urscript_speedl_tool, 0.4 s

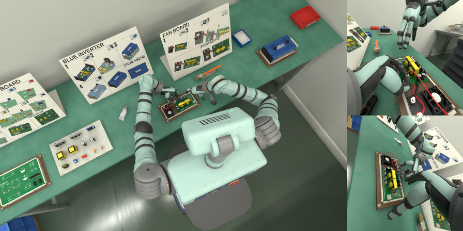R 107 1091 475, 0 100 0, -96 0 28, 81, tips 13 -10 103, 18 89 104, 3 90 105. L -4 1148 466, 35 67 -66, -88 0 -47, 0, tips 15 -30 91, 16 -45 92, 5 -37 56. Base. Camera 1177, -1 95 32, 100 1 0

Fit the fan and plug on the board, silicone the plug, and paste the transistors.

speedl(in_tool([0.000, 0.000, 0.000, 0.00, 0.00, 0.00]), a=5) # right
rq_move(0) # right
set_thumb([0.000, 0.000, 0.000]) # right
set_index([0.000, 0.000, 0.000]) # right
set_middle([0.000, 0.000, 0.000]) # right
speedl(in_tool([-0.003, -0.001, 0.000, 0.07, 0.04, -0.03]), a=5) # left
rq_move(254) # left
set_thumb([0.000, 0.000, 0.000]) # left
set_index([0.000, 0.000, 0.000]) # left
set_middle([0.000, 0.000, 0.000]) # left
set_base([0.000, 0.000, 0.000])
